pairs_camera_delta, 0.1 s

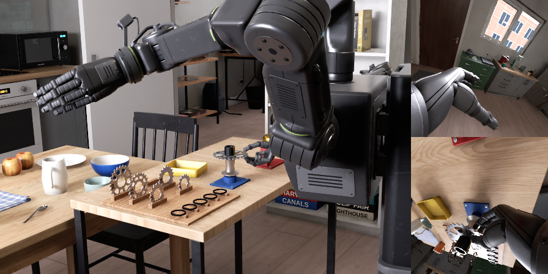R 134 54 1835, -99 6 -12, 3 97 23, 12, tips 13 27 104, 20 52 106, 5 52 105, -8 34 55, -18 33 50. L -254 -79 978, -82 38 43, 37 -22 90, 81, tips 13 10 103, 18 -89 104, 3 -89 105, -11 -90 102, -24 -88 86. Base. Camera 567, -3 -97 -23

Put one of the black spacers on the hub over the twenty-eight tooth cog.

R: position x=+4 y=+1 z=+1 grip=+4 thumb thumb_x=+0 thumb_y=-2 thumb_z=+0 index index_x=+0 index_y=+2 index_z=-1 middle middle_x=+0 middle_y=+2 middle_z=+0 ring ring_x=+0 ring_y=+0 ring_z=+1 little little_x=+1 little_y=+0 little_z=+0 | L: position x=+0 y=+0 z=+0 rotation rx=+0.1 ry=+0.0 rz=+0.1 | base forward=+0 left=+0 turn_left=+0.0
